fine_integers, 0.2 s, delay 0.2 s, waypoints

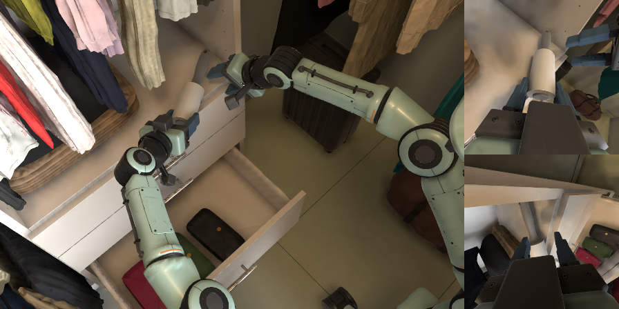R 635 -100 971, 68 21 -70, -61 -37 -70, 51. L 626 24 941, 46 -74 -49, -79 -59 15, 53. Camera 101 248 1804, 39 -26 -88, -61 -79 -4
63477,-10011,97081,-21052,12825,-6824,5103,62599,2431,94137,21076,-9443,11175,5281

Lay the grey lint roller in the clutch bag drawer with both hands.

65296,-7817,96707,-21051,12757,-6770,5103,62396,2436,94139,20435,-10280,10718,4990
